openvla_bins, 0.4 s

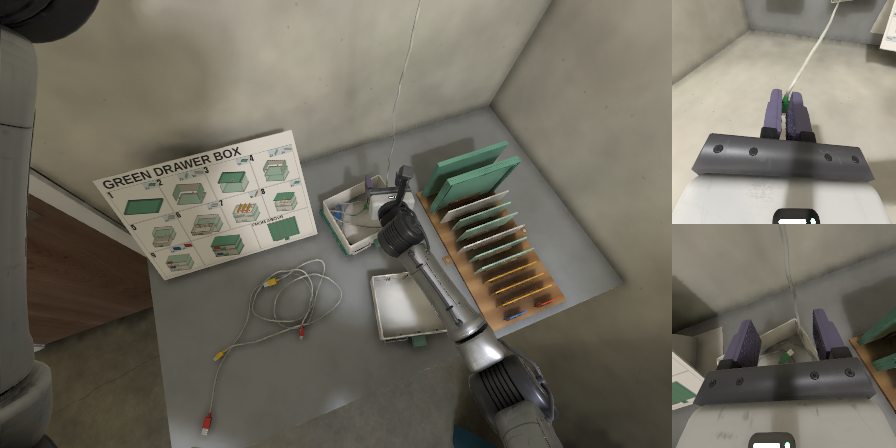R 116 -103 751, -11 -73 68, 99 -10 5, 65. L 101 -353 286, 30 13 95, -93 25 26, 10. Base. Head 17 66. Camera 802, 0 -41 -91

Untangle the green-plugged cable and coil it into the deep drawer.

126 90 93 129 127 127 136 128 128 128 128 128 128 0 128 128 128 128 128
